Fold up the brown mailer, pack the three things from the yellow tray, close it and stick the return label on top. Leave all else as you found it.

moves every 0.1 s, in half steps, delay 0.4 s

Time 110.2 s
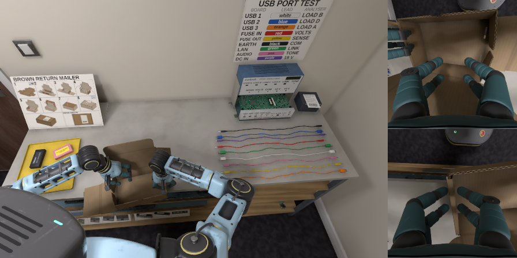C554 R466729344500600500401500486015t519485629i519516629m481517630r481485629e535669307 L421718342527596508406528480036t518527631i519475631m481475631r481528631e345670296

R470606509 L380544393503504520500i500495501m500495501r500502501
R493600500m500501501 L391550391507502512500
R501580497 L413564404520500509500
R503562498 L441586426539500509500
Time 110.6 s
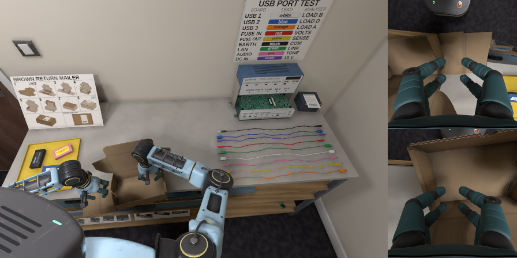C554 R450729351501600499401501486023t519480631i519519630m481520630r481481631e519670315 L397723327506600505401506484023t518522630i519482629m481482629r481521630e331665285

R502546499 L469602453558500511500
Rt500500501 L489610474576500512500
L500602488586502513500
Rm500502501 L506590499586502513500
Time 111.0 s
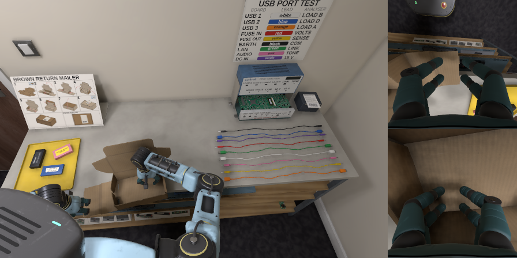C554 R448745352501600499401501486025t519479631i519521631m481521631r481479631e512675314 L378733310498599515401500485033t518525631i519476631m481476631r481525631e318656264

Ri500501501r500500501 L510572508576504509500
Rm500502501 L505570516554502507500e539570495
Rt500499500m500503501 L498568532532502506500m500495503e535558511
L491562546515500505500m500492505
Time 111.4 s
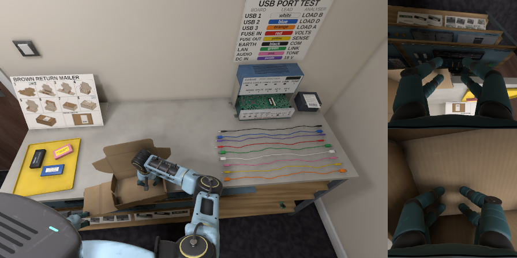C554 R447746352500600500401500486024t519480631i519520631m481520630r481479630e511676313 L376749309491583555401500485033t518525631i519475631m481477630r481525631e320664257

Rm500502502 L485542556502502503500m500489506
Rr500498504 L482512563494504499500m500485509
Rm500502503 L480480564490510492500m500482511
Rr500497504 L486452553488518484500m500478512
